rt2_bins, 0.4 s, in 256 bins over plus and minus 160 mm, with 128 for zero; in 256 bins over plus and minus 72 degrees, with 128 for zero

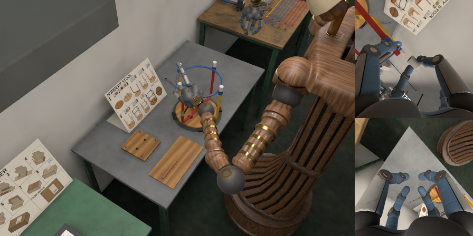R 539 -473 389, 0 0 -100, 4 100 0, 40, tips 0 -30 179, 30 0 179, 0 30 179, -30 0 179. L 628 219 386, 82 -52 -25, 52 85 -8, 19, tips 0 24 182, 74 0 182, 1 -14 180, -139 0 161. Base. Camera -38 1306 1579, 35 -55 -75, -84 -54 1

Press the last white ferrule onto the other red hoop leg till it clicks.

0 128 128 128 128 128 128 202 128 128 128 128 128 128 128 128 128 128 128 128 125 113 123 134 116 114 250 128 128 128 128 128 128 128 128 128 128 128 128 128 128 128
